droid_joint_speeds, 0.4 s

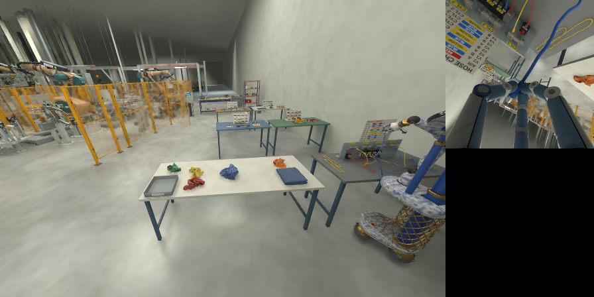R joints -33 -18 21 78 -34 88 -45, 327 191 568, 76 -4 -65, -1 100 -7, 5, tips 0 -13 144, 6 7 144, -5 9 143. Torso joints 507. Base. Camera -1012 2052 1149, 90 -7 -43, -10 -99 -4

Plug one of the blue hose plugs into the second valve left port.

[-0.14, -0.29, -0.43, 0.72, 0.26, -0.33, -0.05, 0.92, 0.000, 0.000, 0.000, 0.000, 0.000, 0.000, 0.000, 0.000, 0.000, 0.000, 0.000, 0.000, 0.000]
